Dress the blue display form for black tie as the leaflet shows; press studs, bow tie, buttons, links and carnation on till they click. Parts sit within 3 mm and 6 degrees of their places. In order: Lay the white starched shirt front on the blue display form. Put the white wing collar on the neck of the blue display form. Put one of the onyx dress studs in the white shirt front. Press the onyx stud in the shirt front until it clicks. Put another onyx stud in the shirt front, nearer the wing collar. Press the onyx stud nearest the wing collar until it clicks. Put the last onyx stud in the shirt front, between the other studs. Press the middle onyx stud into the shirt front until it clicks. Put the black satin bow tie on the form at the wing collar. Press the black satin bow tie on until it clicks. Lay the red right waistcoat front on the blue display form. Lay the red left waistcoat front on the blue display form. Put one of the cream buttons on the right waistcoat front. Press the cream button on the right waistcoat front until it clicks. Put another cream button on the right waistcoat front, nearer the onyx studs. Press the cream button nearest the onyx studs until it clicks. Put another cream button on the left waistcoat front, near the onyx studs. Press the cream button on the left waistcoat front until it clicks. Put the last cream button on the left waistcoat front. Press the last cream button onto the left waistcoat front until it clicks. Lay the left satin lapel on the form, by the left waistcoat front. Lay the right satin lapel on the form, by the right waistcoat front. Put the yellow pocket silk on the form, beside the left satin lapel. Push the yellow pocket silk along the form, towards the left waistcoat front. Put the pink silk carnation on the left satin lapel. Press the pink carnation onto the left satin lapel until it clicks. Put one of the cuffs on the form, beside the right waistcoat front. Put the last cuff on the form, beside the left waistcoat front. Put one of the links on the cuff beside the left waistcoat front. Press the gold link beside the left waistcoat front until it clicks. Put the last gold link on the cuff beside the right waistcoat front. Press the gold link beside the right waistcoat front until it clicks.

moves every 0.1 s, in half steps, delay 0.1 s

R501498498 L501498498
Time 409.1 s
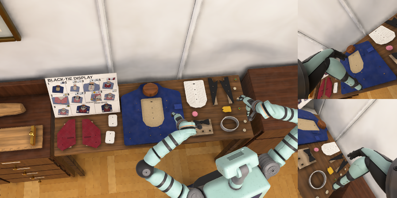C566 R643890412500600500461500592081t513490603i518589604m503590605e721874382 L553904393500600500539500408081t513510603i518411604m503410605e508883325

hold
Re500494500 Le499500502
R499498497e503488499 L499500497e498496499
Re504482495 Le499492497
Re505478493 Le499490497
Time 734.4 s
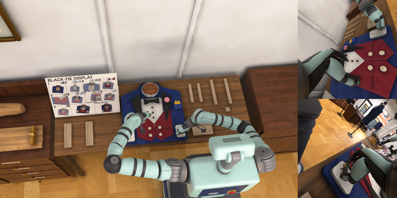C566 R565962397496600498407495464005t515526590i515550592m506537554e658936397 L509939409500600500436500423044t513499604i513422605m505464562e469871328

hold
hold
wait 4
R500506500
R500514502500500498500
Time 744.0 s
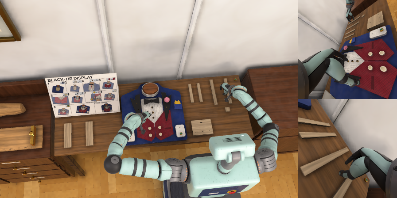C566 R638964471498600502460498592014t513521605i513558605m505537562e695930392 L509939410500600500436500423044t513499604i513422605m505464562e469871328

R563500560502536498500
R562500556502536498500
R556500553502534498500
R551502548500530498500
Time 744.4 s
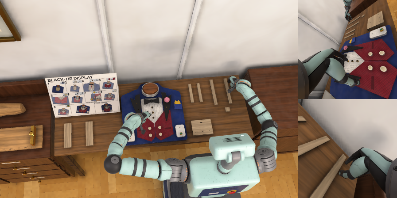C566 R654965486499600502490497599014t513521605i513558605m505537562e692928395 L509939410500600500436500423044t513499604i513422605m505464562e469871328

R545500544500526498500
R538498537502522498500
R533498530502518498500
R525498523502516500500
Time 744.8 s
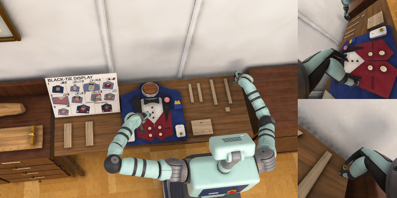C566 R663966495500600502509498600014t513521605i513558605m505537562e687924400 L509939410500600500436500423044t513499604i513422605m505464562e469871328

R518498516502512500500
R509496509
R506498503500502498500
hold
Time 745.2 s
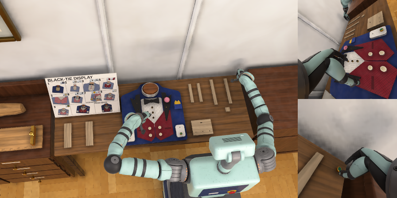C566 R667966499500600503516497599014t513521605i513558605m505537562e684921403 L509939410500600500436500423044t513499604i513422605m505464562e469871328

hold
hold
hold
R498504496
R498514496
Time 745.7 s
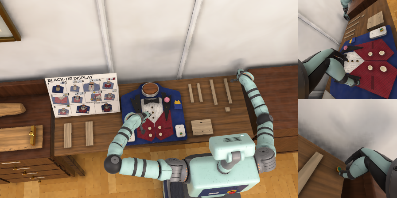C566 R667966499501600503516497599014t513521605i513558605m505537562e683921403 L509939410500600500436500423044t513499604i513422605m505464562e469871328

R498518496
R500516496
R500512498
R500508498
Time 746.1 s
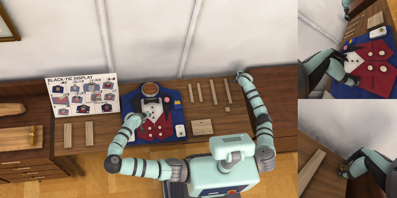C566 R666970499501600503516497599014t513521605i513558605m505537562e683922403 L509939410500600500436500423044t513499604i513422605m505464562e469871328

hold
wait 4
Rt500505500i500496500
hold
Rt500505500i500495500
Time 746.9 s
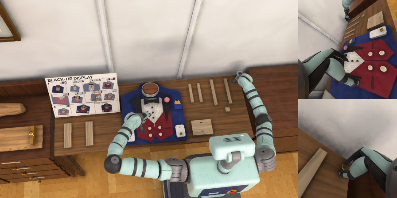C566 R666971499501600503516497599014t513521605i513558605m505537562e682923403 L509939410500600500436500423044t513499604i513422605m505464562e469871328

Rt500505500i501495500
Rt500505500i501495500
Rt500503500i500499500
Rt500504499i500496499m500500499
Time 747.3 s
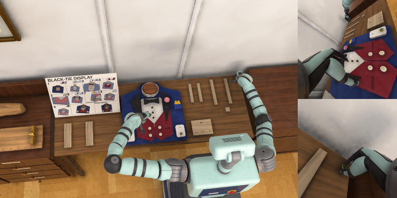C566 R666971499501600503516497599006t513527605i513553606m505537562e682922403 L509939410500600500436500423044t513499604i513422605m505464562e469871328

Rt500507497i500493497m501500497
Ri501493498
Rt500508498i501492498m500500497
R500492496i501494499m500500497
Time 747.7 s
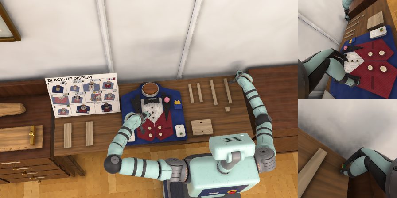C566 R666971499501600503516497599004t513527604i513552605m505537560e682923403 L509939410500600500436500423044t513499604i513422605m505464562e469871328

R500480496t501505499i501495499
R493474489500496502500m500500498
R479476475500488502500
R467480458500482500500
